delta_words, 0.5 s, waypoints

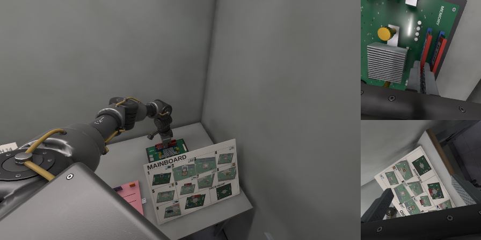R 262 645 73, -6 51 86, -16 84 -51, 110. L -89 775 592, 0 100 0, -33 0 94, 5. Base. Head 34 43. Camera 1624, 0 69 73, 100 0 0

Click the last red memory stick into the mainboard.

R near 1 tipaway 0 L up 3 tipaway 0 open 15 B500500500
